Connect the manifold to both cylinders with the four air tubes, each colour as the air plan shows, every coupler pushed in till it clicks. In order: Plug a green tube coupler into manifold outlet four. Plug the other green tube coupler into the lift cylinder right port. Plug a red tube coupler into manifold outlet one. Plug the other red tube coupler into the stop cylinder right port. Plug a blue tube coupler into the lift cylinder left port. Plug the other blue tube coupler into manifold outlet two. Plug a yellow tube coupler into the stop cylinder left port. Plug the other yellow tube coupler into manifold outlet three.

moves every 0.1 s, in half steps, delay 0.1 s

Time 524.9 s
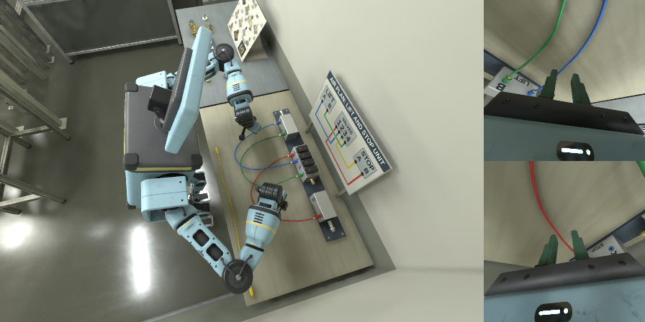C565 R550748302532594489545496589028e501699240 L520749414521594528416502555028e485679471

R463502397498534501500 L445502474501468502500
R463500397498534501500 L444500473501468502500e518498469
R462502396498534504500 L444500473501466502500
R462500396498532504500 L446500473501466502500
R462502398498532501500 L445502474501468502500
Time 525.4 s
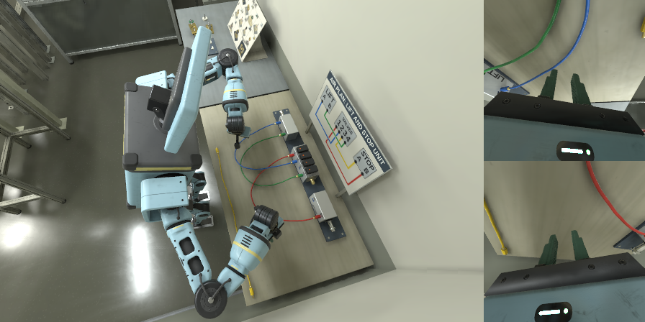C565 R540749270524594477573498568028e478692223 L503749405509593534403501523028e491680461

R462500398498534501500 L444500473503468501500
R462500396498534501500 L444500473503466501500
R463500397498534501500 L446502473501466502500
R463500397498534501500 L444502473501466502500
R463500400498532501500 L444500473501468502500e512504468
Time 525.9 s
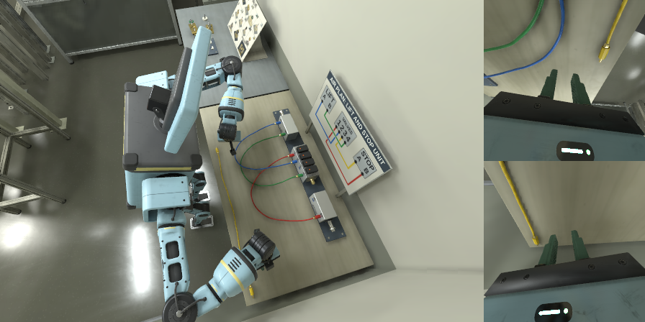C565 R530749242514594470591499542028e458686217 L488749397498593537400501492028e495683453

R466500412498528501500e448488494 L450500475501472502500
R472502428498524501500 L461502480501476502500
R484504458498514501500 L478504488501486502500
R495504484498506501500 L492506496500494500500
R501502497
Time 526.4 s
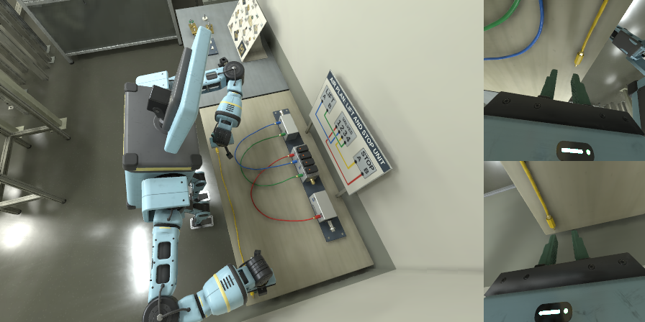C565 R524749226508594467597500525028e449684216 L479750393491592537403500475028e497684447

hold
hold
R489516495 L491514497
R477532491 L480532494
R468548488499498498500 L470548491
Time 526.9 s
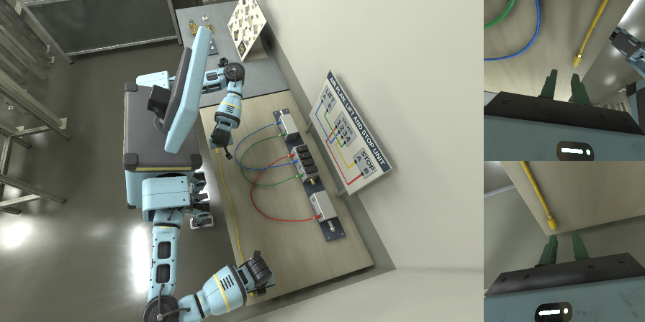C565 R523752225508594467597501525028e449684216 L478753392491592537403500475028e497685447

R466554489 L467554490
R477552491 L477552494
R491540497 L491540497500498500500
R498526501 L499526498
R500514500 L500514500
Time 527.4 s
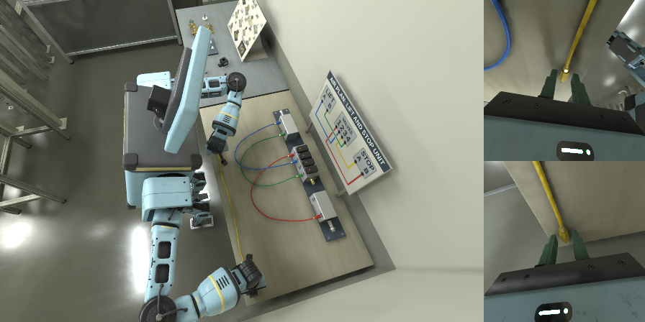C565 R517764223509594467597500526028e446682216 L472765391490592537403500474028e498694442

L500506500
hold
R500500500
R500500500500500500472 L500500500500500500472
hold
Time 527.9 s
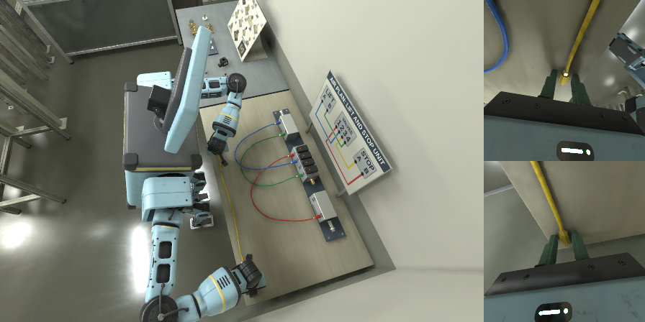C565 R517765223509594467597500526019e447682216 L472766391490592537403500474027e498696442

hold
hold
hold
hold
R510488508500492500500 L512488500500508500500
R523472516500484500500 L526474500499516498500
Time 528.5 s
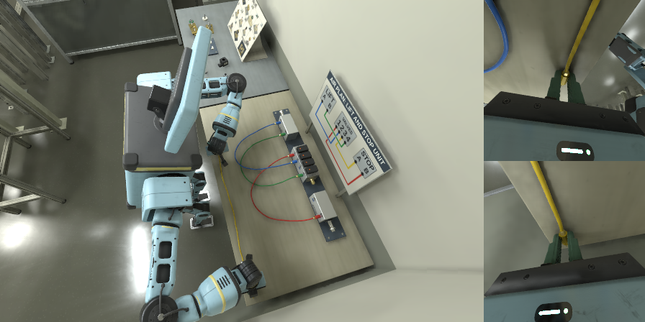C565 R518765223509594467597500526014e447682216 L473766391491592537403500475014e498696442

R541458526500476500500 L546462501498524497500
R555454536501470502500e523516499 L563456501498530497500
R571460546501466502500 L580460502498534497500
R583470553500464500500 L593470503498536494500
R586478558500462500500 L599478504498536494500
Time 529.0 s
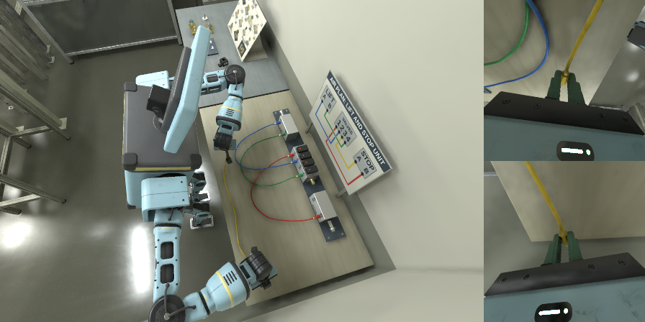C565 R532755233517594471586500551014e453685216 L489756391503593537400503501014e497686445

R588478557500464500500 L600478506497536495500
R588478557500464500500 L600476506497536495500e492472520
R586480558500464500500 L600478503497536495500e493472514
R581482564502464499500 L598482496498536494500
R572486573502464499500 L593484484498538494500
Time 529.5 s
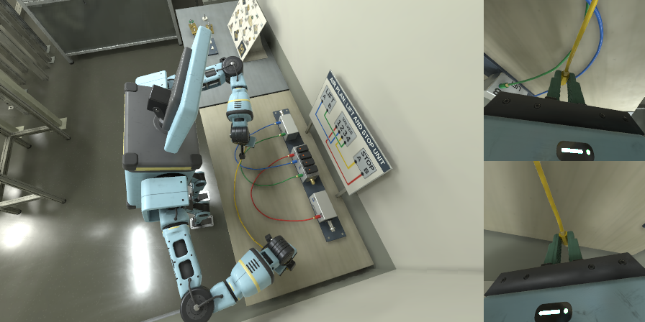C565 R555749249526594478564500577014e473691221 L516750393518593531406507533014e496679450

R561490585499464498500 L587490469497538495500
R549494592499464498500 L581494456497536495500
R544498596500462500500 L580498450497536495500
R543500598502462499500e561508541 L579500446497538495500
R537500600502464499500e556506542 L575500443497538495500
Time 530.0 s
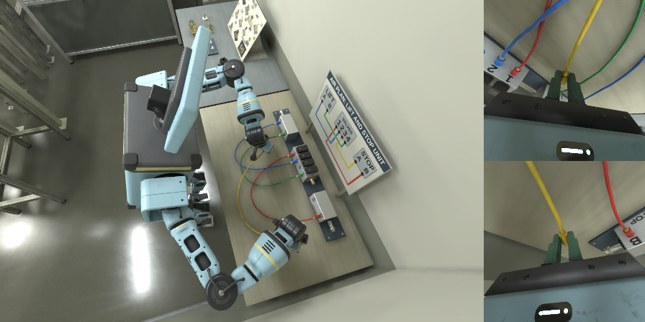C565 R570747276532594489531500595014e493696232 L541748382531593519425512565014e498679442

R532500599500464500500e552508542 L569500440496536493500
R519502598500464500500e546508541 L558502435496536493500
R509504597500464500500 L548504430497536495500
R502506597500464500500 L541506425497536495500
R502512594500464500500 L541512428497536495500
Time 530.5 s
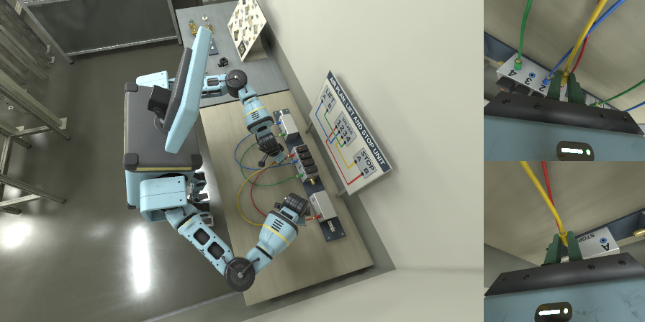C565 R574747300534594499500501600014e503697241 L556749367539592506449516584014e500682433

R507526584503466501500 L541524439497536495500
R515534567503468501500 L541534456497532495500
R521528543500478500500 L536530474498522497500
R521516525500490500500 L527518490499512498500
R514506510500496500500 L515508497
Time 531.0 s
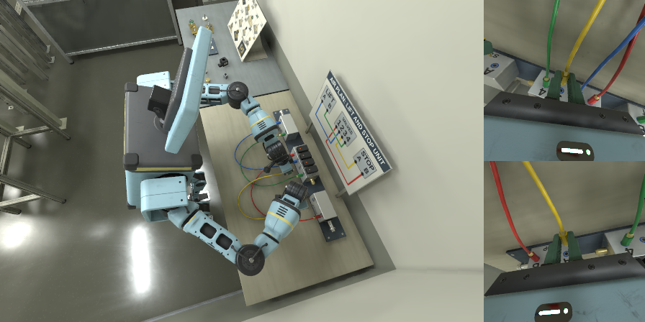C565 R578754318533594509474500597014e511701252 L567755356542591494473519594014e501689422

R507502503 L506502498
L502500499
hold
hold
R506498494 L501502504
R512496490501500497500 L503502508
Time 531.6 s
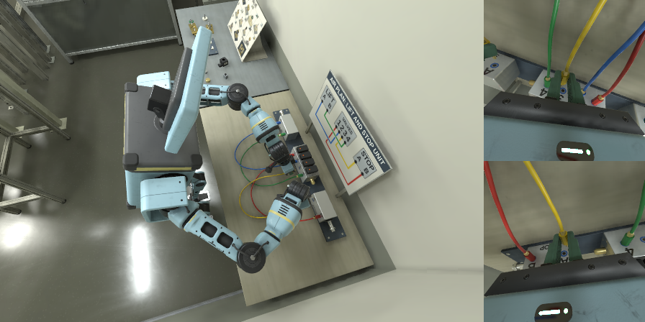C565 R579754319533594509473500596014e512702254 L569755355542590493474519595014e501691421

R514496488 L505500511
R514498488501502497500 L506500508
R516498495 L510500508
R518500502 L516500506
R519500507 L519500504
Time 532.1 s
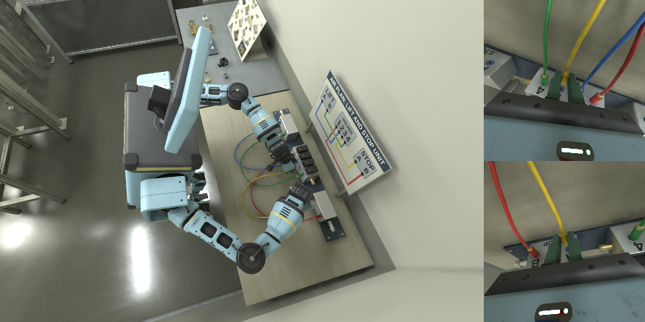C565 R583754316535593509474500597014e512702254 L570756358542590493474519595014e501691422

R518500505 L517500503
R517500503 L515500505
R514500503 L514500503
L508500502
L506500501
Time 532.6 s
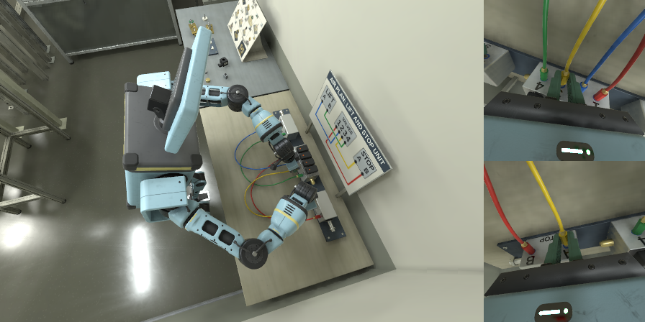C565 R587754318534594509474500596014e514702257 L574756359542591493474519595014e501692420

R504498499
hold
hold
R513498501 L511500502
R519498504 L518500505
R522500505 L523500506
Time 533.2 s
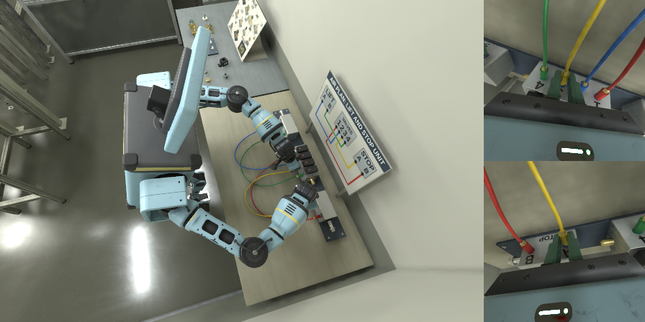C565 R588754318534594509474500596014e515702258 L575756359541591493474519595014e501692419

R524500503 L523500506
R524500503 L523500506499500496500
hold
R510500501 L511500502
R504500499 L503500501
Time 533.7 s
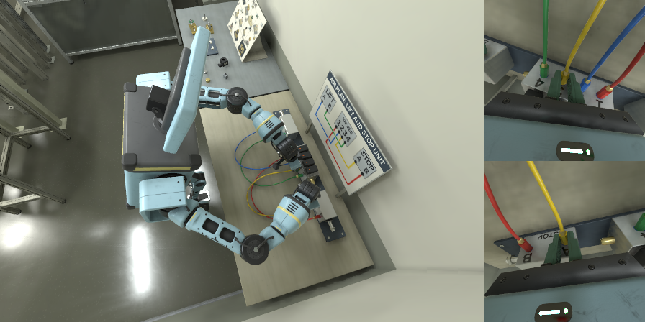C565 R589754319533594509474500596014e516702260 L577756360541591492474520595014e501693417

R501500497 L497500499
R498498497 L494500499
R496498498
hold
hold
R499500498 L496500498
